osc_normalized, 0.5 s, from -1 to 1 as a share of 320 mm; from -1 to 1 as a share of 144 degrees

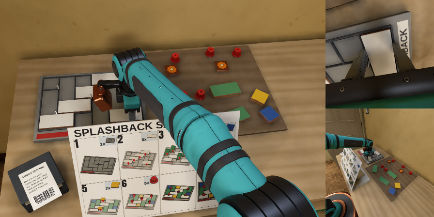R 694 89 36, -1 1 -100, -98 17 1, 49. Base. Camera 111 231 884, 54 -24 -81, -32 -95 6

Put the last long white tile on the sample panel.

[-0.002, -0.001, -0.002, 0.000, 0.000, 0.000, -0.17, 0.000, 0.000, 0.000]
